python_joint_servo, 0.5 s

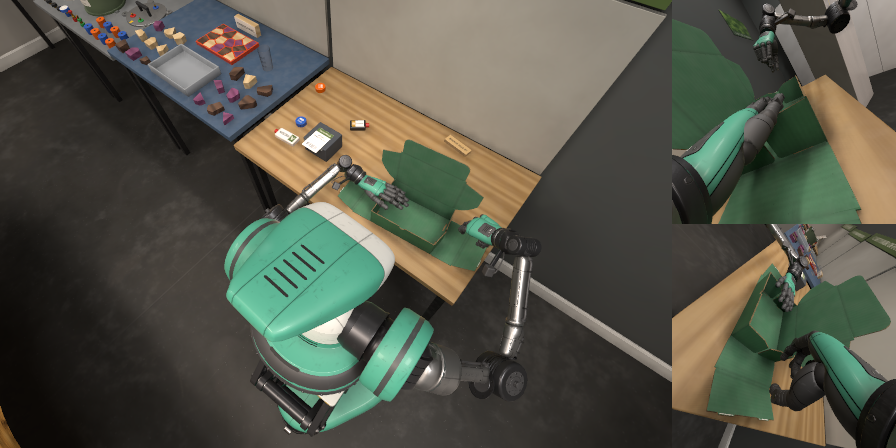R joints 44 50 -19 105 85 -79 -55, 531 -216 134, 31 3 -95, 16 98 8, 27, tips 17 20 122, 19 79 126, 5 46 97, -10 42 59, -21 41 53. L joints 42 27 -23 73 100 -82 -70, 527 108 11, -10 -50 -86, -13 86 -49, 29, tips 56 -104 74, 27 -143 97, 4 -153 102, -18 -144 98, -40 -124 84. Torso joints 207. Base. Camera -95 -187 1124, 37 31 -88, 59 -80 -4
right.servo_j([0.774, 0.875, -0.331, 1.837, 1.490, -1.377, -0.966])
right.gripper.move(0.027)
right.move_thumb(0.017, 0.020, 0.122)
right.move_index(0.019, 0.079, 0.126)
right.move_middle(0.005, 0.046, 0.097)
right.move_ring(-0.010, 0.042, 0.059)
right.move_little(-0.021, 0.041, 0.053)
left.servo_j([0.732, 0.480, -0.397, 1.278, 1.752, -1.431, -1.223])
left.gripper.move(0.029)
left.move_thumb(0.056, -0.104, 0.074)
left.move_index(0.027, -0.143, 0.097)
left.move_middle(0.004, -0.153, 0.102)
left.move_ring(-0.018, -0.144, 0.098)
left.move_little(-0.040, -0.124, 0.084)
torso.move(0.207)
base.move(0.000, 0.000, 0.000)

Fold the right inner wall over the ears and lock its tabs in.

right.servo_j([0.778, 0.872, -0.334, 1.833, 1.489, -1.378, -0.966])
right.gripper.move(0.096)
right.move_thumb(0.015, -0.013, 0.122)
right.move_index(0.024, 0.107, 0.124)
right.move_middle(0.006, 0.106, 0.126)
right.move_ring(-0.010, 0.040, 0.065)
right.move_little(-0.021, 0.038, 0.059)
left.servo_j([0.727, 0.475, -0.400, 1.265, 1.750, -1.431, -1.235])
left.gripper.move(0.031)
left.move_thumb(0.056, -0.103, 0.076)
left.move_middle(0.004, -0.154, 0.101)
left.move_ring(-0.018, -0.145, 0.098)
left.move_little(-0.040, -0.123, 0.085)
